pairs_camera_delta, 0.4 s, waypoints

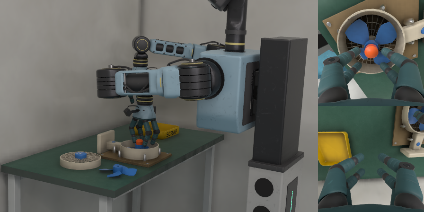R -79 -25 2113, -4 98 18, -51 13 -85, 26, tips 19 -21 131, 19 21 131, -19 21 131, -19 -21 131. L -56 125 1928, -4 98 18, -67 -16 73, 40, tips 18 28 131, 19 -28 131, -19 -28 131, -19 28 131. Base. Camera 532, 4 -98 -18

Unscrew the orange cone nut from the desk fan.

R: position x=+0 y=+0 z=+0 rotation rx=+0.1 ry=+0.0 rz=-0.1 grip=+1 thumb thumb_x=+0 thumb_y=+0 thumb_z=+0 index index_x=+0 index_y=+0 index_z=+0 middle middle_x=+0 middle_y=+0 middle_z=+0 ring ring_x=+0 ring_y=+1 ring_z=+0 | L: position x=-1 y=+0 z=+1 rotation rx=+0.1 ry=-0.6 rz=+0.3 grip=-25 thumb thumb_x=+0 thumb_y=-13 thumb_z=+0 index index_x=+0 index_y=+13 index_z=+0 middle middle_x=+0 middle_y=+13 middle_z=+0 ring ring_x=+0 ring_y=-13 ring_z=+0 | base forward=+0 left=+0 turn_left=+0.0
